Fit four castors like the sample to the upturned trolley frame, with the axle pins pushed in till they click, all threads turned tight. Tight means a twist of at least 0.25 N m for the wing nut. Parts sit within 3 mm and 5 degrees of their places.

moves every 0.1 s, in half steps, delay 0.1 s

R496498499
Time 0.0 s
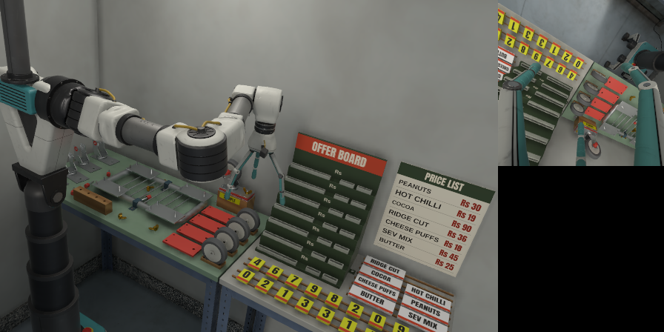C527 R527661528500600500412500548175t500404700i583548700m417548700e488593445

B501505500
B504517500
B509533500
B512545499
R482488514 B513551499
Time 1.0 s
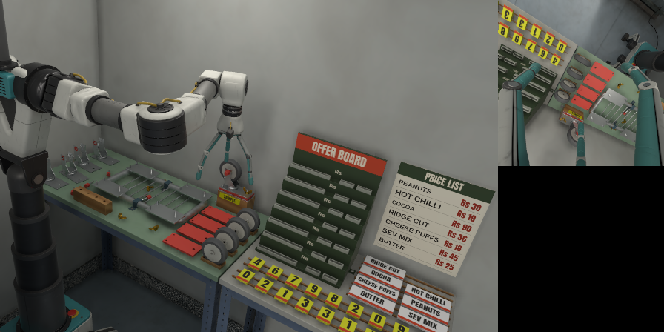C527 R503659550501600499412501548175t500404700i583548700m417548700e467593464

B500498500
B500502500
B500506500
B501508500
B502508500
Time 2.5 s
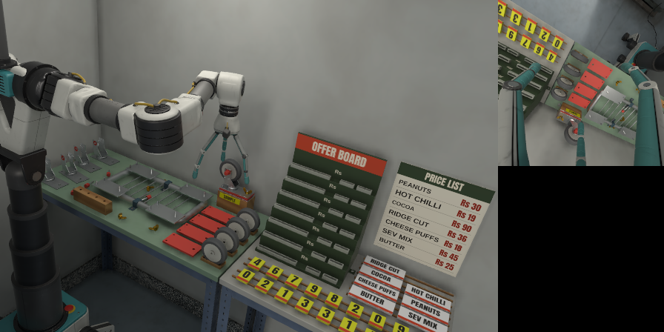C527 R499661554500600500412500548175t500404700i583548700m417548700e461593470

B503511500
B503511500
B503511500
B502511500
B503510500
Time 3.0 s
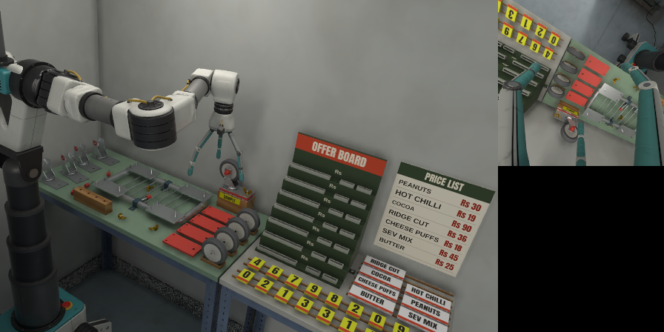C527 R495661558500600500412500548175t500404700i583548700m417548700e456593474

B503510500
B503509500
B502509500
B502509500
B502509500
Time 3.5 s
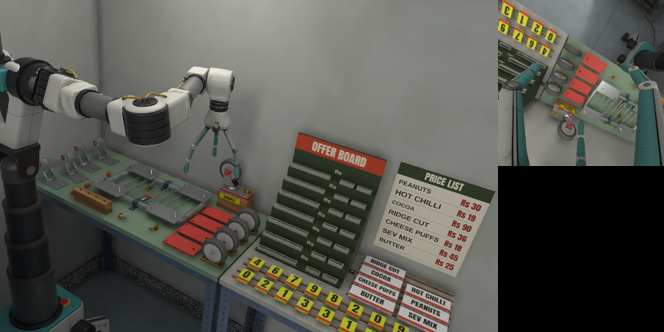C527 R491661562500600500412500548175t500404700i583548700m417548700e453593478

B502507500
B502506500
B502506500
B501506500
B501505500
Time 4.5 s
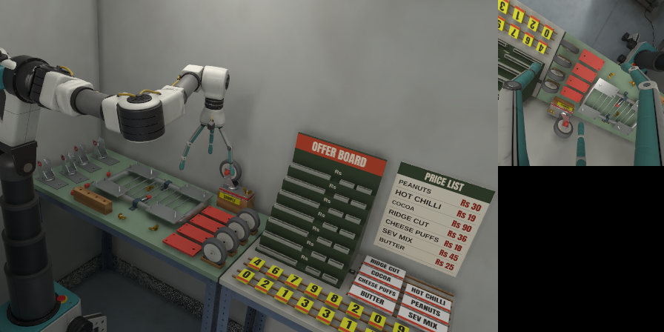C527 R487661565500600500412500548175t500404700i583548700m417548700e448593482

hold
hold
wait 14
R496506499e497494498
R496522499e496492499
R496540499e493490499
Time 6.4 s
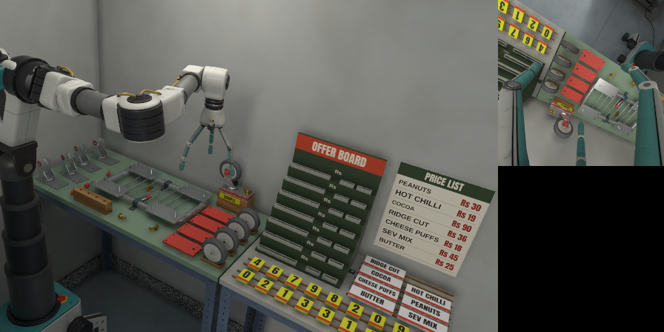C527 R487662565500600500412500548175t500404700i583548700m417548700e448592482

R497550500e493498502
R497550500e495508503
R497542500e495514503
R497542500e495514503
R498536499e493512505
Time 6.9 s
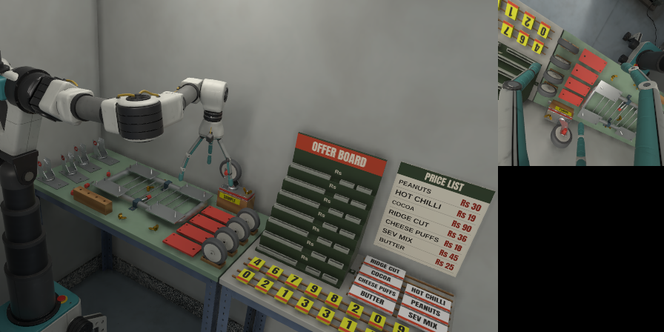C527 R487672565500600500412500548175t500404700i583548700m417548700e447593482

R498524499e492506504
Re495500503
hold
hold
hold
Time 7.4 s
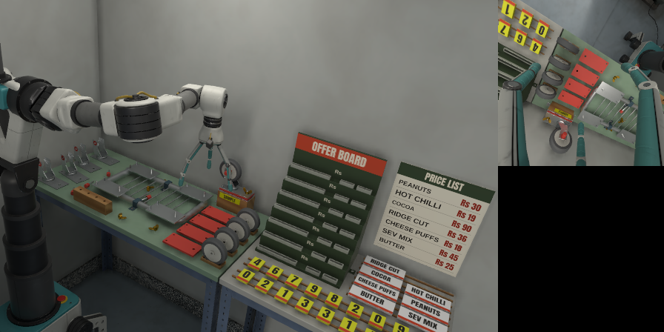C527 R487676565500600500412500548175t500404700i583548700m417548700e446594483

hold
R473494515t500504500i496498500m504498500
R449486529t500510500i491495500m509495500
R419478546t500512500i490494500m510494500
R404474554t500511500i491495500m509495500
R405476553t500511500i491495500m509495500
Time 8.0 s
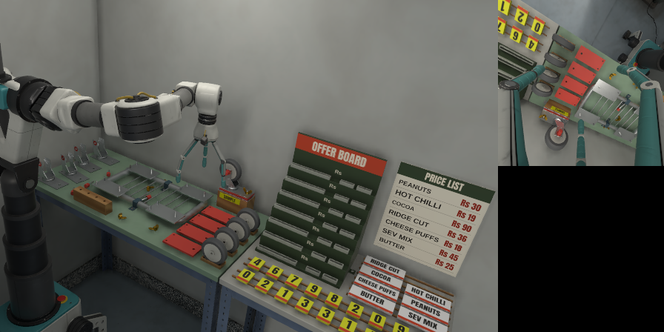C527 R481675569500600500412500548158t500414700i574543700m426543700e447594484

R423482544t500511500i491495500m509495500
R451488527502500501500t500511500i491495500m509495500
Rt500504500i495497500m505497500
Rt500518500i477486500m523486500
Rt500503500i498499500m502499500
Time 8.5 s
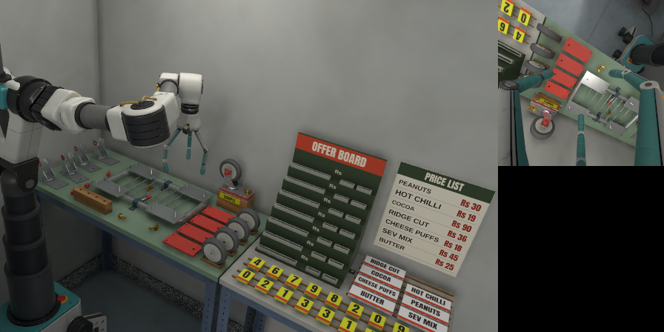C527 R467672577500600500412500548126t500431700i560535700m440535700e450598487

Rt500511500i487493500m513493500
Rt500493499i509505499m491505499
Ri507504499m493504499
hold
R494496501t500498500
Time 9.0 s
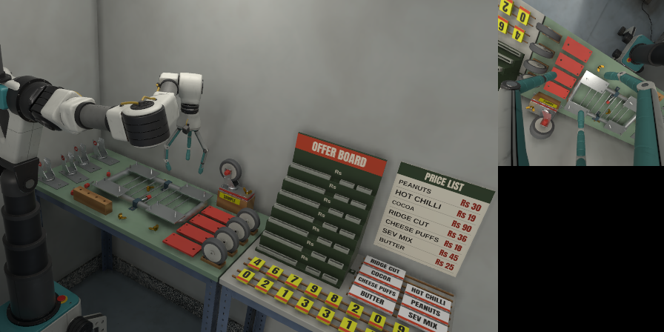C527 R467672577500600500412500548114t500435699i555532700m445532700e450598487

hold
hold
R494496501
hold
hold
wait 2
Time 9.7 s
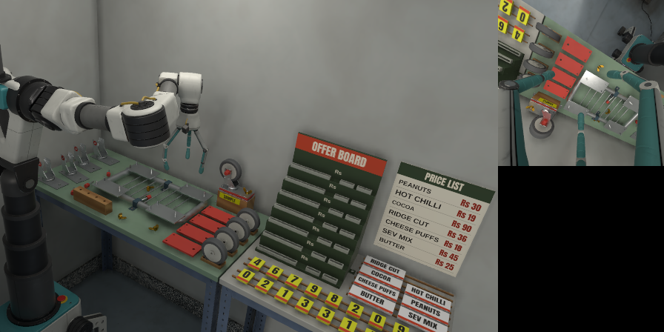C527 R467671577500600500412500548120t500433699i557533699m443533699e450598487

R499498504501498498500
R501502511505496497500
R504506524509492495500
R507508533513488493500
R509510547517482488500
R511510557521478486500e503512500
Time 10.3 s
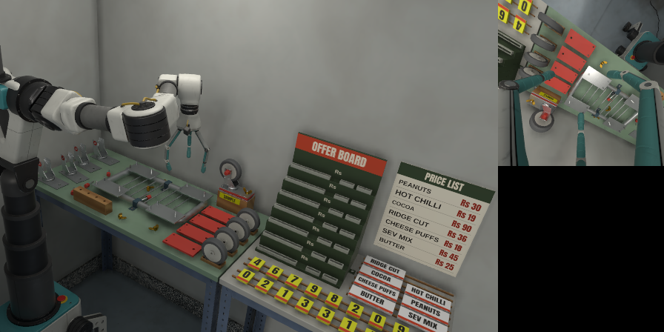C527 R468673582503600506410500544120t500433699i557533699m443533699e450599487

R513510568526472483500e501512498
R512508578530468481500e501512498
R512504583533464477500e500508497
R509502589534458473500e499506494
R508496587536454470500e495500491
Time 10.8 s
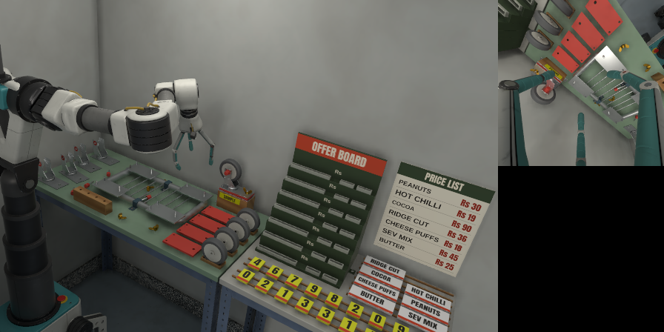C527 R472675599512596527403506523120t500433699i557533699m443533699e452602488

R508494585537452466500e491496488
R509490573537450463500e486494482
R509490560535450459500e482484478
R511488541532448456500
R511488521527448453500
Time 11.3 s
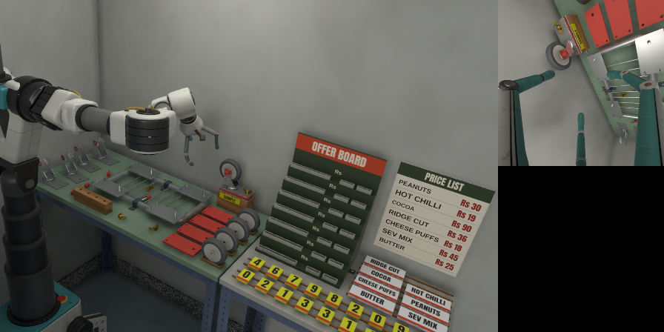C527 R475673617520581556405530492120t500433699i557533699m443533699e451603487

R512486504524448453500
R509482492523450454500e458454462
R500470487525452458500e456450466
R482456491528452464500e458452470
R460438499531450473500
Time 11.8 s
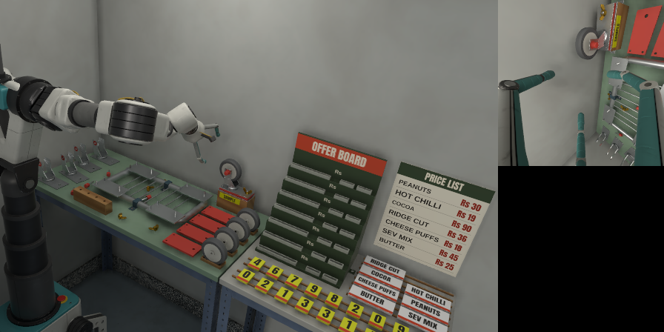C527 R478668619520562576428562469120t500433699i557533699m443533699e444595480

R437424509534446483500e472470483
R412412518534444496500e483482489
R391408516528440507500e492494494
R371414506516438518500e500502500
R363430487504434524500e506512502
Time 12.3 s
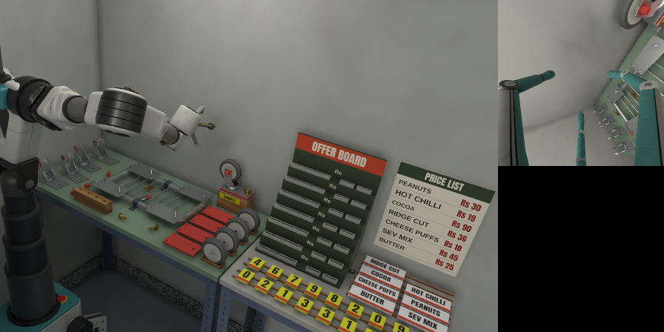C527 R460650622490541590447575460120t500433699i557533699m443533699e438588476

R365454465487436526500e512518504
R373482441472438523500e517526508
R391510422454444517500e521532509
R413534409443450508500e526536515
R444552406434462499500e529538518
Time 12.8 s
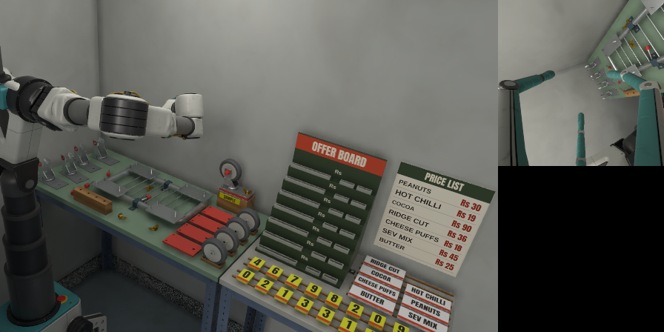C527 R431645611447549569460558429120t500433699i557533699m443533699e440591477

R472564409433472488500e533542523
R499566420433482478500e536544526
R522566433438492472500e536546528
R539560447443502466500e535544530
R553552458451508462500e531540529
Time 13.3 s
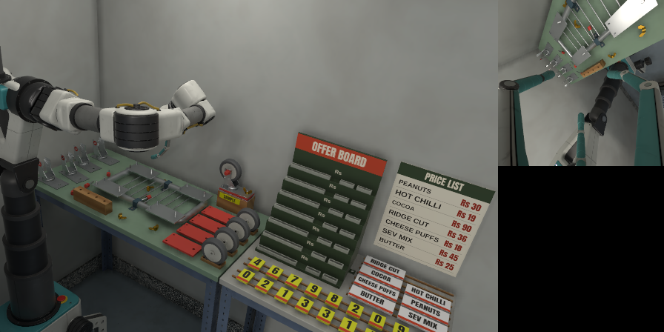C527 R428661590446579530477521405120t500433699i557533699m443533699e446599481

R562542470458512460500e529536531
R567534479464516459500e528534532
R569524486470520461500e525532530
R567516492474522462500
R563508494480522464500
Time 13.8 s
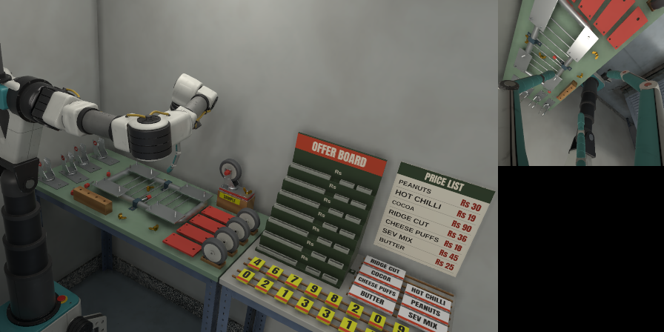C527 R444671583473596509469501405120t500433699i557533699m443533699e452607488

R556502496485522468500
R550498498488520473500
R541496499490518477500
R533494500492514481500
R523494500495510486500
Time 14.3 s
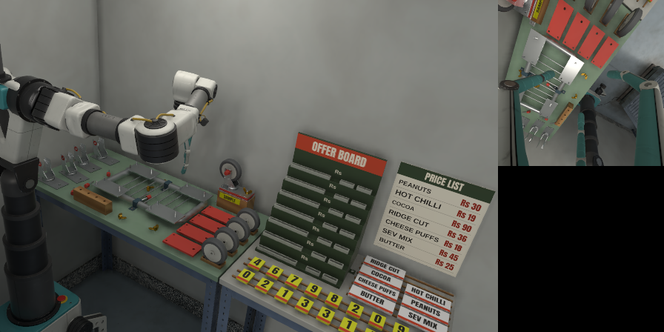C527 R458672582494600502455499411120t500433699i557533699m443533699e456611493

R513494500497506490500
hold
hold
R497498500
hold
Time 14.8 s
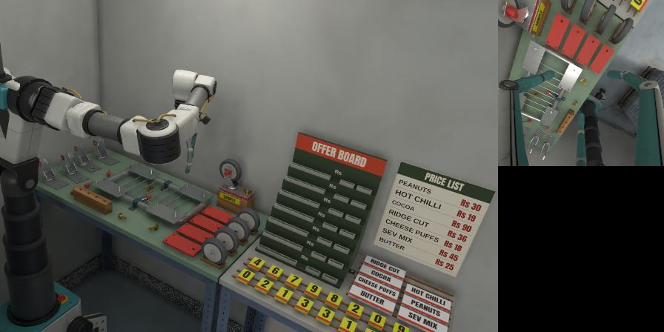C527 R461671582500600500452500412120t500433699i557533699m443533699e457612495

hold
R521520506t500507500i495497500m505497500
R547546511t500512500i490494500m510494500
R580578522t500504500i495497500m505497500
R599598526t500509500i489494500m511494500
R606614527t500503500i497498500m503498500
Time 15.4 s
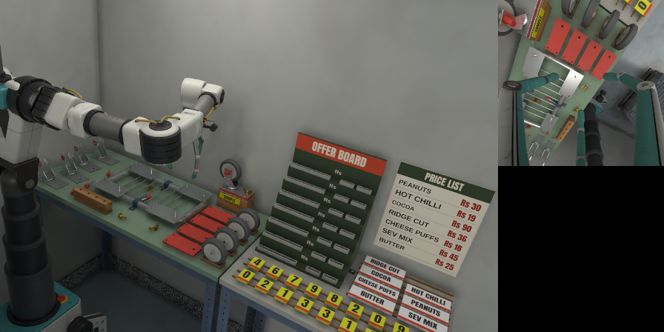C527 R470680585499600500452499412102t500442699i550529699m450529699e458613496

R601626526t500506500i495497500m505497500
R581638520t500499500i502501500m498501500
R557650514
R532658507
R513658503
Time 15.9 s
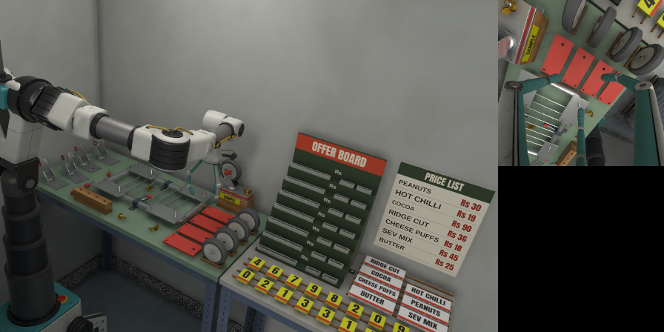C527 R489709589499600499452499412094t500446699i546527699m454527699e462622505

R500638500
R496608499e504526518
R496564499e503512512
R497528500e501508506
Re498506499
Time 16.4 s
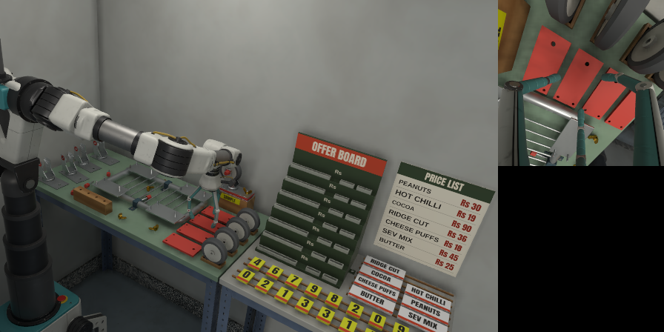C527 R490734590500600500452500412094t500446699i546527699m454527699e463630510

hold
hold
hold
R496504499
R497512498
R497522498
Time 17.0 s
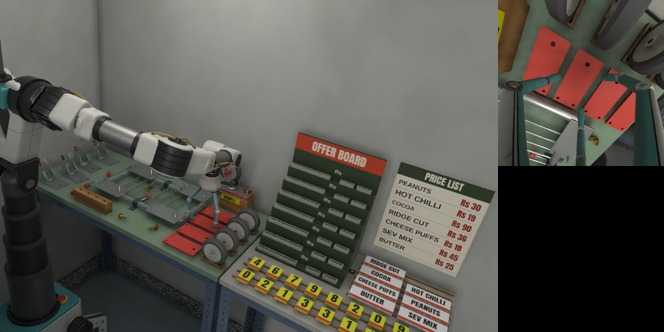C527 R490735590500600500452500412094t500446699i546527699m454527699e463630510

R498526499
R496526499
R496520499
R497512500
hold
